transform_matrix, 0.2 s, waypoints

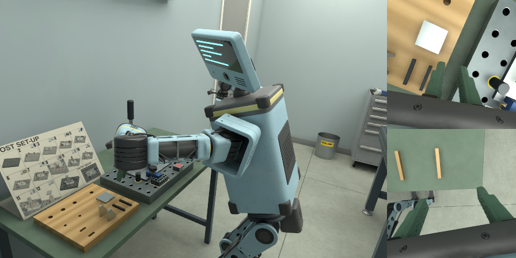R 343 -435 205, 14 2 -99, 13 -99 -1, 79. L 484 293 93, 29 5 -96, 16 -99 0, 23. Base. Camera -216 1086 719, 40 -85 -35, -89 -45 6
right matrix: 0.981 0.131 0.140 0.343 0.129 -0.991 0.023 -0.435 0.142 -0.005 -0.990 0.205; gripper: 0.079
left matrix: 0.943 0.159 0.291 0.484 0.151 -0.987 0.048 0.293 0.295 -0.001 -0.955 0.093; gripper: 0.023
base: 0.000 0.000 0.000

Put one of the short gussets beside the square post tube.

right matrix: 0.981 0.131 0.140 0.343 0.129 -0.991 0.023 -0.435 0.142 -0.004 -0.990 0.205
left matrix: 0.859 0.425 0.285 0.480 0.404 -0.905 0.131 0.321 0.314 0.002 -0.950 0.092
